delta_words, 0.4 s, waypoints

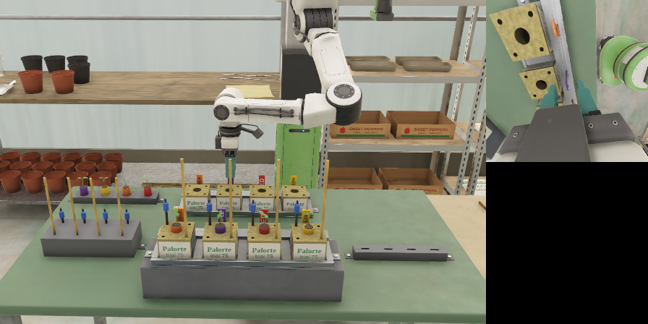R -39 631 1334, 0 100 0, 3 0 100, 40. Base. Camera 738, 0 41 91, 100 0 0

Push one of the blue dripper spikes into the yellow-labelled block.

R right 20 up 43 near 31 ccw 11
